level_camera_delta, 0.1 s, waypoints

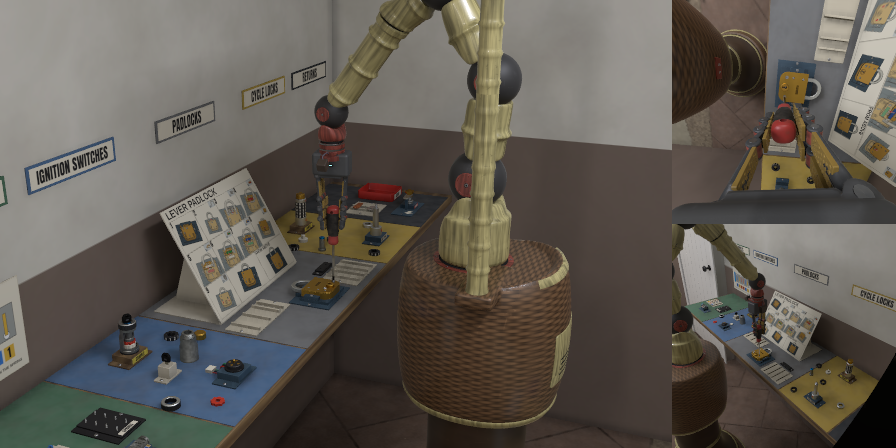R -10 691 1964, 1 100 -1, -97 1 24, 31. Base. Camera 892, 0 34 94, 100 0 0

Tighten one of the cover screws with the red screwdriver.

R500501499501530500491 B500500500
